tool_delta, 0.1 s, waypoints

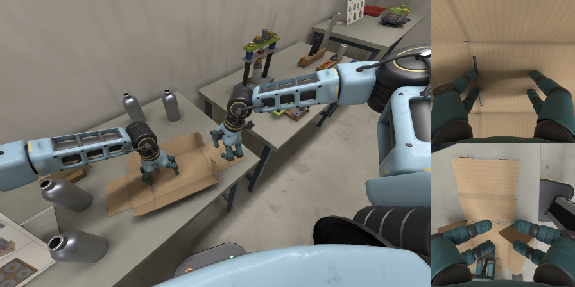R 28 483 340, -18 98 -3, 47 6 -88, 28, tips 19 -22 109, 19 22 109, -19 22 109, -19 -23 109. L -206 557 288, 0 100 0, 91 0 42, 86, tips 18 52 131, 19 -51 131, -19 -51 131, -19 51 131. Base. Camera 574, 0 79 62, 100 0 0

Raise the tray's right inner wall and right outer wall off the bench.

R512497506498500472499t500502500i500500501m500500500r500500500 L498500516502499501497t500498500i500502501m500502501r500505500 B500500500
